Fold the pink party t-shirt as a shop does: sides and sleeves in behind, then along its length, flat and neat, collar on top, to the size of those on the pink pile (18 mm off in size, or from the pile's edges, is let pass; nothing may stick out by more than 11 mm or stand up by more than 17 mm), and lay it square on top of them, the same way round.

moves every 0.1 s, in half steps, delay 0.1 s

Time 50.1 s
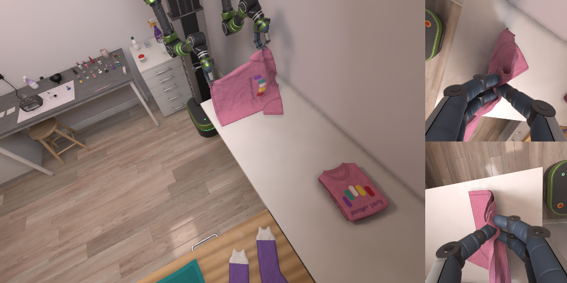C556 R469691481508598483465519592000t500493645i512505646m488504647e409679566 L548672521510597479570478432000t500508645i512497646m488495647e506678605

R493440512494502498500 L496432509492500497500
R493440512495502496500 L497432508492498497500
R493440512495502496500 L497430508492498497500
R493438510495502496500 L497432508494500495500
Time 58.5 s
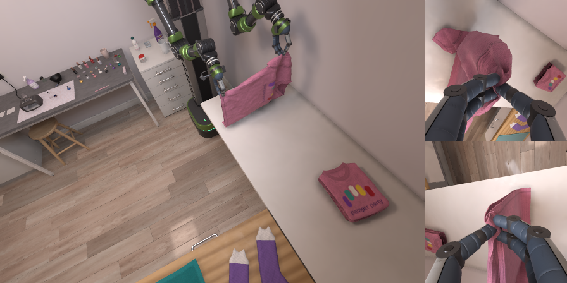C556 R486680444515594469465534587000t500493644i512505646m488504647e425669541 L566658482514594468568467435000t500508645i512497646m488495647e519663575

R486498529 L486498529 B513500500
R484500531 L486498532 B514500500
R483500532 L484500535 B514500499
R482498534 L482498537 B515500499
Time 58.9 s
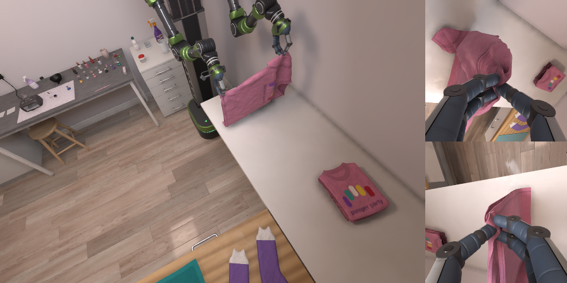C556 R486680444515594469465534587000t500493644i512505646m488504647e425671540 L566658481514594468568467435000t500508645i512497646m488495647e520665573

R481498538 L481498538 B516500500
R481498538 L481498538 B516500500
R481500538 L481498538 B516500500
R481498538 L481498538 B516500500
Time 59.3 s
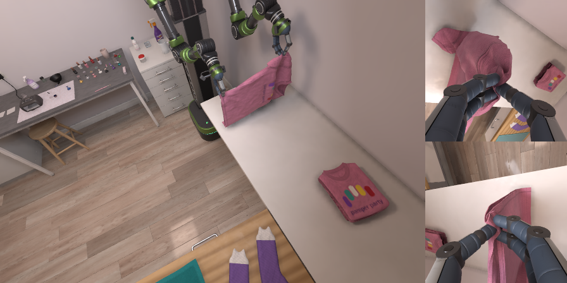C556 R486680444515594469465534587000t500493644i512505646m488504647e425674538 L566658481514594468568467434000t500508645i512497646m488495647e521668571

R481498538 L481498538 B516500500
R482498537 L482498537 B515500499
R484498535 L484498535 B515500500
R485498534 L485498534 B514500500
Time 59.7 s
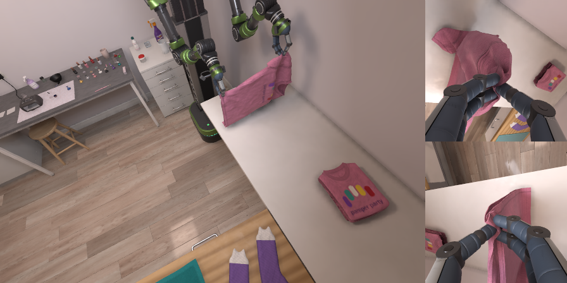C556 R486680444514594469466534587000t500493644i512505646m488504647e425676537 L566658481514594468568467434000t500508645i512497646m488495647e522671569

R486500529 L486498532 B512500500
R488500526 L487498528 B510500500
R488498523 L489498524500498500500 B509500500
R490496520 L490498520 B507500500
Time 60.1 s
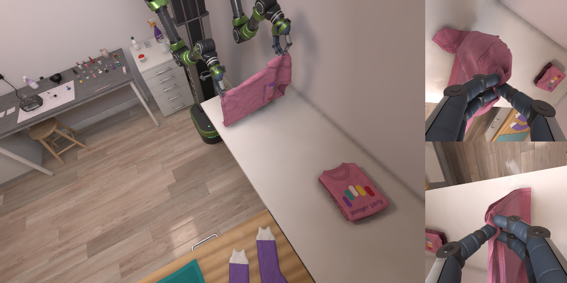C556 R486680444514594469465534587000t500493644i512505646m488504647e425677536 L566658482514594468568467434000t500508645i512497646m488495647e523673567

R492498514 L494498515 B505500500
R494500511 L494498511 B503500500
hold
hold
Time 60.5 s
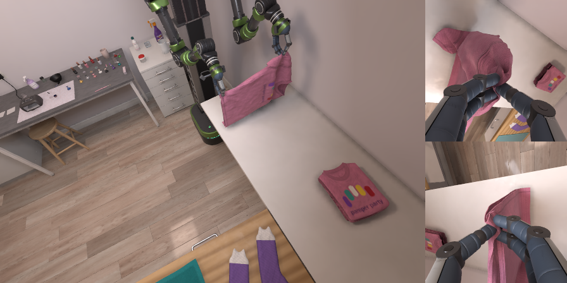C556 R486680444514594469465534587000t500493644i512505646m488504647e425678535 L566658482514594468569467435000t500508645i512497646m488495647e523673567

hold
hold
R499498502
hold
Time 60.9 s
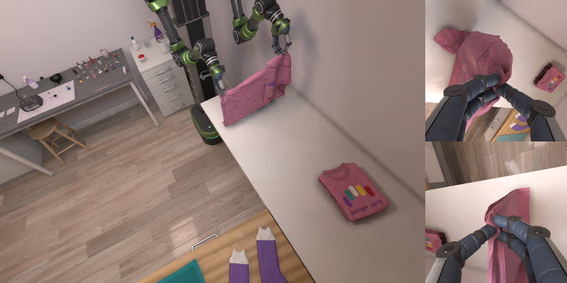C556 R485680445514594469466534587000t500493644i512505646m488504647e425678535 L566658482515594468569467435000t500508645i512497646m488495647e523674567

hold
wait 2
R500504497 L501504498
R503510492 L503510492
R508518483 L506518485
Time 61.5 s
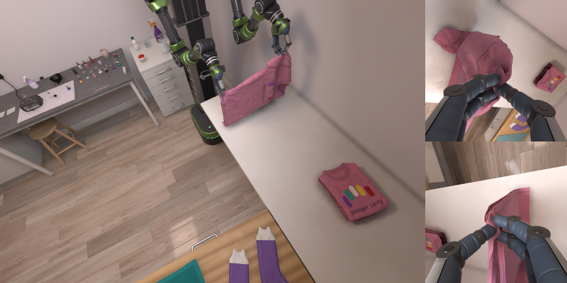C556 R485680445514594469465534587000t500493644i512505646m488504647e425678535 L566658482515594468569467435000t500508645i512497646m488495647e523673567

R510524477 L510524480
R512530471 L514528475
R513534470 L516532472
R514534468 L516534469
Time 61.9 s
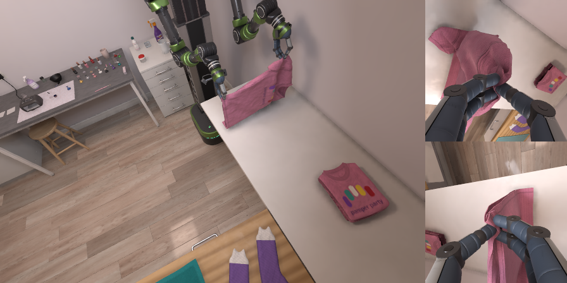C556 R487684441514594469465534587000t500493644i512505646m488504647e425678534 L567662479514594469569468435000t500508645i512497646m488495647e523673567

R515534466 L516536469
R515536466 L516536469
R515536466 L516536469
R514536468 L516536469
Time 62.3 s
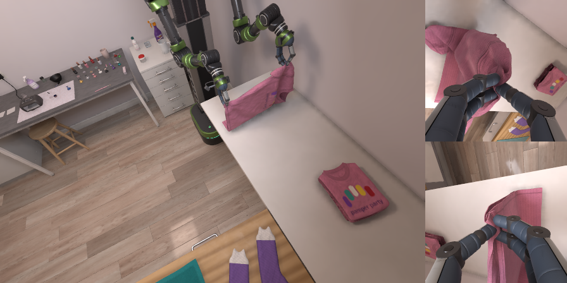C556 R490690435514594469466534587000t500493644i512505646m488504647e427677531 L570668473514594469569468435000t500508645i512497646m488495647e523673566

R514536468 L517536468
R514536468 L517536468
R514536468 L516536469
R514536468 L516536469
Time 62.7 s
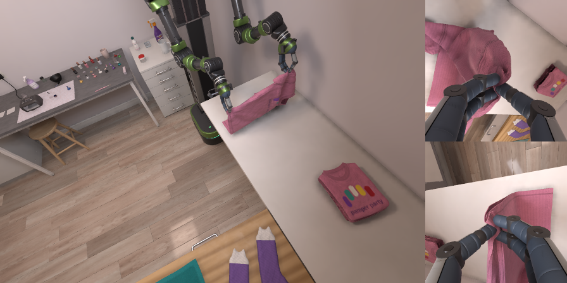C556 R493697429514594469465534587000t500493644i512505646m488504647e429675528 L573675467514594469569468435000t500508645i512497646m488495647e524672565

R513536470 L516536469500500500500
R514534468498498499500 L517534468
R513534470 L516534469498500499500
R513536470 L516536469
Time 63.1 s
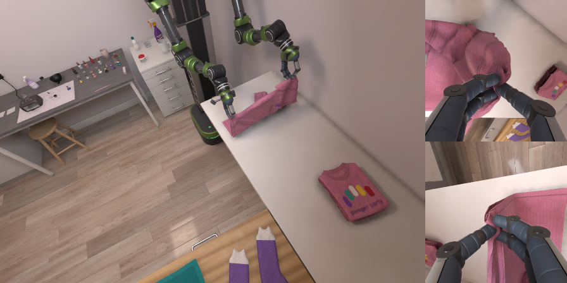C556 R495703424514594469465534587000t500493644i512505646m488504647e431673525 L576681462514594469569468435000t500508645i512497646m488495647e525671562

R513536470496500499500 L516536469497500498500
R512536471 L517536468497500498500
R512534471495500496500 L516536469497500498500
R512534471 L516536469497500498500
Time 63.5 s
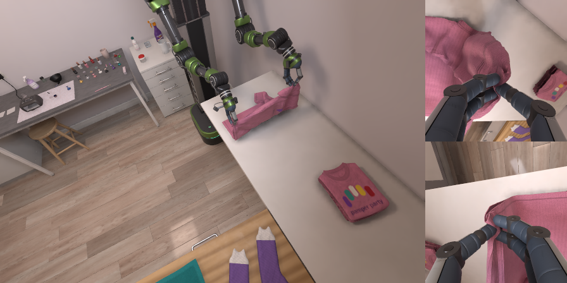C556 R498710417515593468465536587000t500493644i512505646m488504647e433672521 L579688455515593468568467435000t500508645i512497646m488495647e526670560

R512536471497500498500 L514536468497500498500
R513534470496500499500 L514534468496500499500
R512536471496500499500 L516536469496500499500
R512534471 L516536469494500498500
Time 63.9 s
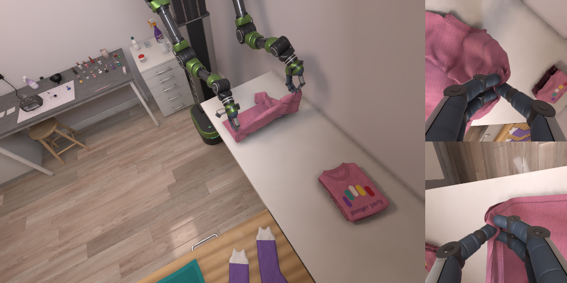C556 R500716413516593466465537586000t500493644i512505646m488504647e435669517 L582694450516593467568465435000t500508645i512497646m488495647e528668557

R512534474497500498500 L516534469
R511530476 L514532471497500498500
R508530479497500498500 L513530472497500498500
R506522482 L511524478
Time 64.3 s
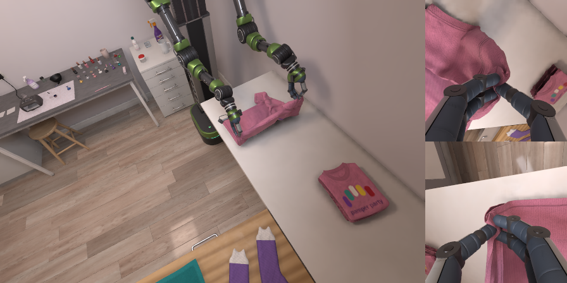C556 R503723407517592464466539585000t500493644i512505646m488504647e438666512 L585701443516592464568463436000t500508645i512497646m488495647e529665554

R502516487 L506518485
R500508493
R498502499498500499500
R499498502
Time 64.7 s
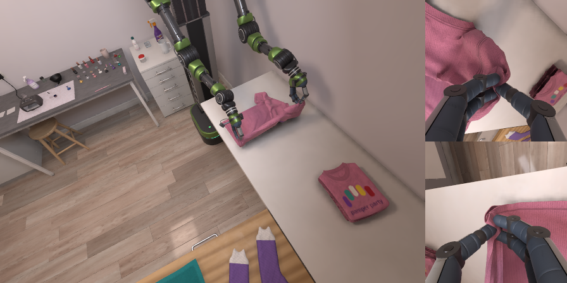C556 R504726404517592464466540585000t500493644i512505646m488504647e440663509 L587705440517591463567462437000t500508645i512497646m488495647e531663551

hold
hold
hold
hold
hold
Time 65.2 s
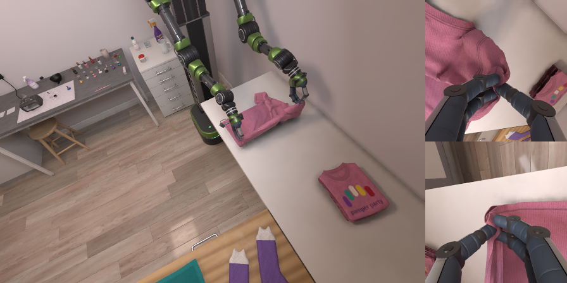C556 R504727404518591463466541585000t500493644i512505646m488504647e440663509 L587705440517591463567462437000t500508645i512497646m488495647e530663551

R497496500
hold
Re502508497 Le504506495
Re501518498 Le504514495
Re500526500 Le502522494
Re500530500 Le502524494
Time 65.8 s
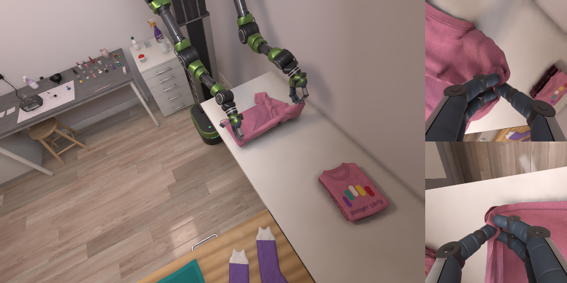C556 R504726403518591463466541585000t500493644i512505646m488504647e440664509 L587706440517591463567462437000t500508645i512497646m488495647e531665551

Re500534500 L500494500e503528492
Re500540500 Le503532492
Re500544500 Le504536491
R499496502e500546500 Le504540491
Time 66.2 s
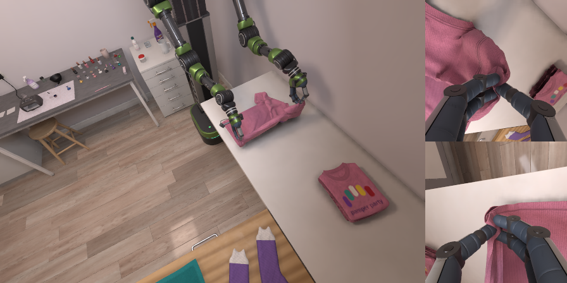C556 R504726404518591463466541585000t500493644i512505646m488504647e439671510 L587705440517591463567462437000t500508645i512497646m488495647e531670551

Re501548498 Le504542491
Re502550497 Le506542489
Re502550497 Le506542489
Re504548495 Le507542488
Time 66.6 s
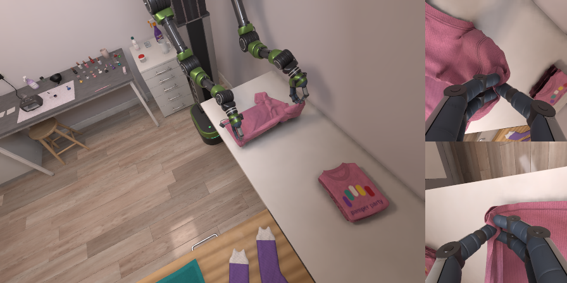C556 R504726403518591463466541585000t500493644i512505646m488504647e439680511 L587705440517591463567462437000t500508645i512497646m488495647e531677550

Re504548495 Le507540488
Re505546494 Le505540486
Re505546494 Le506540485
Re506546492 Le506540485
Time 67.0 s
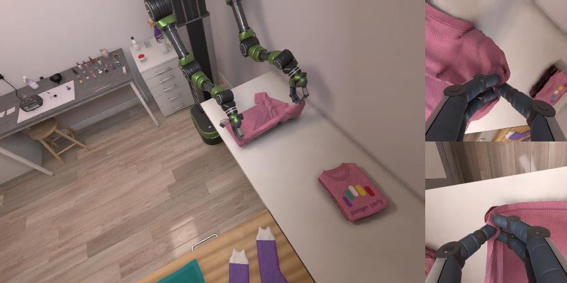C556 R504726404518591463466541585000t500493644i512505646m488504647e439689511 L587705440517591463567462437000t500508645i512497646m488495647e532685548

Re507546490 Le506538485
Re507544490 Le506538485
Re507538490 L500498503e506532485
R498500503e506532492 Le507528488
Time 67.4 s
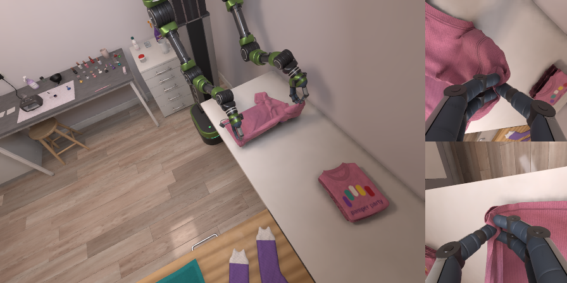C556 R504726403518591463466541585000t500493644i512505646m488504647e440697510 L587705440517591463567462437000t500508645i512497646m488495647e533692545

Re506526492 Le506522489
Re506520492 L498500503e504518491
Re506516492 Le504514491
hold
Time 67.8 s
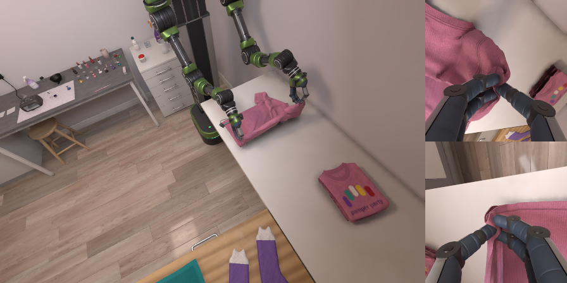C556 R504726404518591463466541585000t500493644i512505646m488504647e440703509 L587705440517591463567462437000t500508645i512497646m488495647e534697544

hold
hold
hold
R498502499 L501502498
R501506496 L505506494
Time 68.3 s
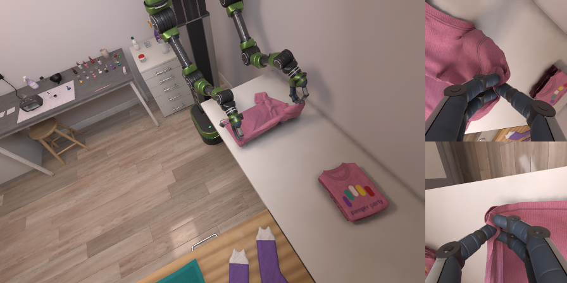C556 R504726404518591463466541585000t500493644i512505646m488504647e441704509 L587705440517591463567462437000t500508645i512497646m488495647e534698543

R503508490502500501500 L508512486
R504512488 L510516483
R505514486 L512520477
R508514486502502501500 L515522474
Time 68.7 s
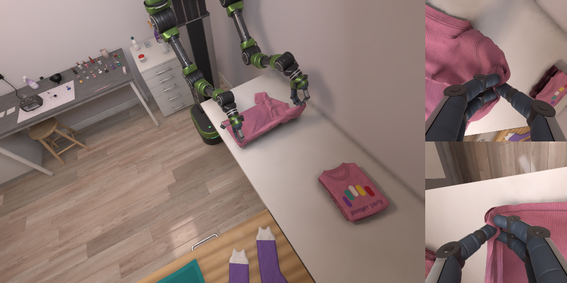C556 R505728402517592464466540585000t500493644i512505646m488504647e441703507 L588708437517592463567462437000t500508645i512497646m488495647e535697542

R509514484 L516522472498500499500
R509514484502500501500 L515524474
R506516485502500501500 L515524474
R506512485502500501500 L515522474
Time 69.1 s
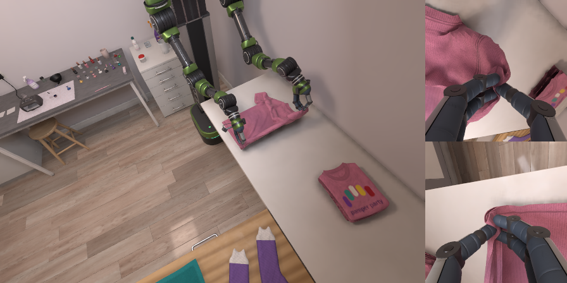C556 R507731399516592465466539586000t500493644i512505646m488504647e443701505 L591712432517591463567462437000t500508645i512497646m488495647e536694540

R506512485 L515524474
R506512485502500501500 L516524472
R506512485502500501500 L516524472498500499500
R505512486 L516524475497500498500
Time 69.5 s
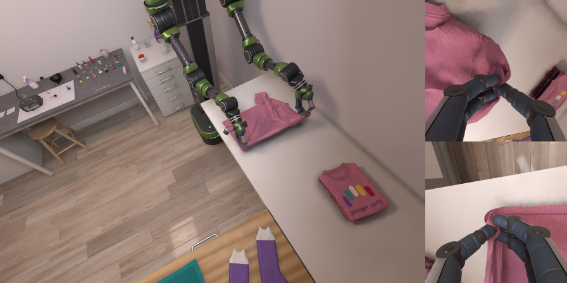C556 R508733396516593466466538586000t500493644i512505646m488504647e444698502 L594716427517591463567462437000t500508645i512497646m488495647e537690537

R507512488502500501500 L516524475494500498500
R507510488502500501500 L516524475
R507510488 L515522474496500499500
R507508488503500500500 L515522474497500498500
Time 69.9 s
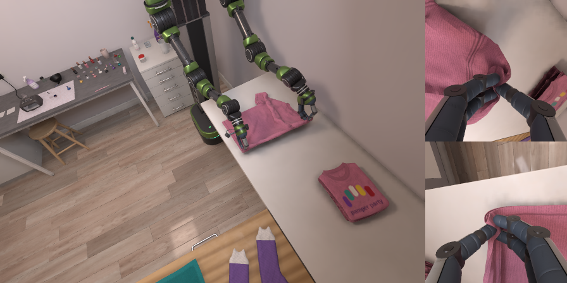C556 R509736393515593467465536587000t500493644i512505646m488504647e446695499 L597721422518590461567460438000t500508645i512497646m488495647e539686534

R506508489 L514522475495500496500
R504508491503500500500 L513520480
R503504492502500501500 L509516484
R502502494 L507510490
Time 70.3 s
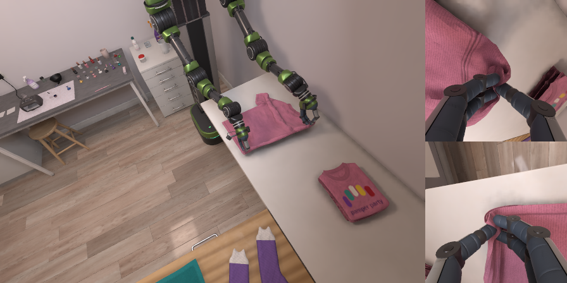C556 R511738391515594468465535587000t500493644i512505646m488504647e448691497 L600726417519589459566458438000t500508645i512497646m488495647e541680530

L502506497498500499500
R500500500
hold
hold
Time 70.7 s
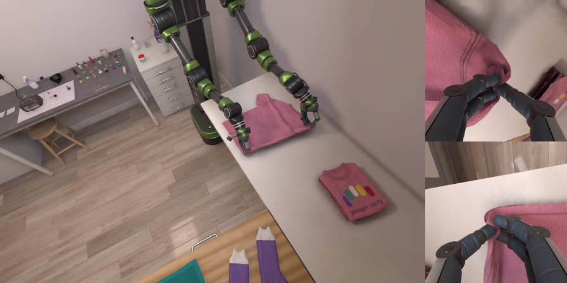C556 R511738390514594469465534587000t500493644i512505646m488504647e449689495 L601727415519589459566457438000t500508645i512497646m488495647e542677528

L499496504
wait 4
L498496506
L500496507
hold
hold
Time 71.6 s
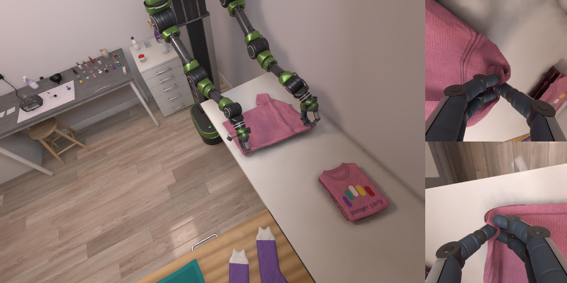C556 R511738390514594469465534587000t500493644i512505646m488504647e449689495 L601727416519589459566457439000t500508645i512497646m488495647e542677529

hold
R496498502502500501500 L497492508502498501500
L493488512503498502500
R496496502504500501500 L488484519506500502500
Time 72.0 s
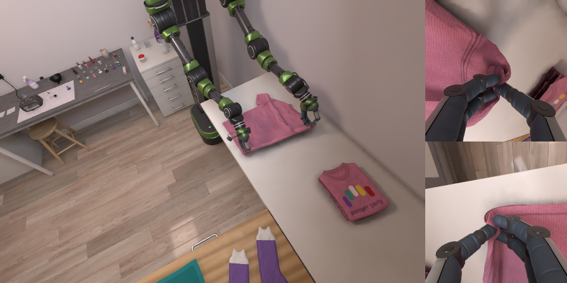C556 R511738390514594469465534587000t500493644i512505646m488504647e449689495 L601726416519589459567458439000t500508645i512497646m488495647e542677529

R496498505506500502500 L484482525508500503500
R496498505506500502500 L482478531511500506500
R496498505508500503500 L480480537512500507500
R496496505508500503500 L478482539514500508500
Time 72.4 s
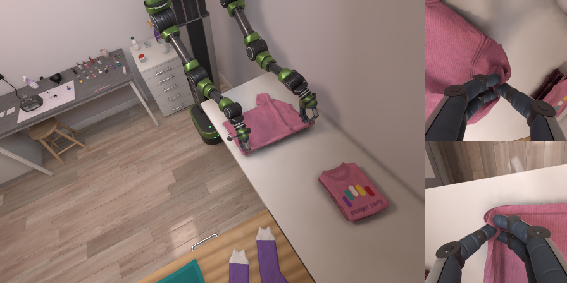C556 R511738391513595472464531588000t500493644i512505646m488504647e449688494 L598724420517592464568462437000t500508645i512497646m488495647e541681531

R496496505508500503500 L477488540515500506500
R495500506508500503500 L478490539515500506500
R495500506508500503500 L477496540515500506500
R495500506508500503500 L477504540514498508500
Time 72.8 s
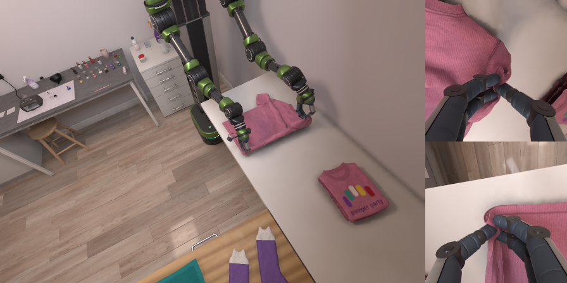C556 R511739391511597477464526590000t500493644i512505646m488504647e450686493 L595722427513595472569471434000t500508645i512497646m488495647e540685533

R494500508506500505500 L478508539512498507500
R494502508506500505500 L478512539512500507500
R496502509508500503500 L480516537514500505500
R497502508508500503500 L480518537514500505500
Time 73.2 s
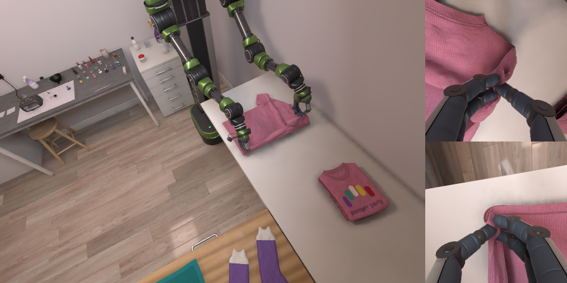C556 R510739392509598481463521591000t500493644i512505646m488504647e451684492 L591724434510597479570479432000t500508645i512497646m488495647e538688535

R497504508506498502500 L481520536512500507500
R495504506506498502500 L481522536512500507500
R494504508506500502500 L482522534512500507500
R495504506505500504500 L480524533511500506500
